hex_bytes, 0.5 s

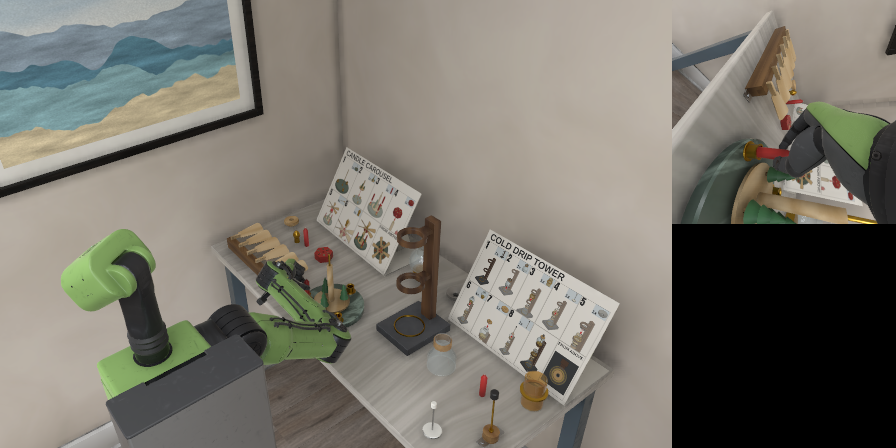R -148 1225 1515, 63 73 26, -33 -5 94, 4, tips 16 33 124, 16 60 125, 6 45 63, -10 43 55. Base. Camera 2052, -2 55 83, 100 4 0

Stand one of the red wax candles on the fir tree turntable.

80980280B800800800E807FF76481A7F289E81F800800800800800800800800800
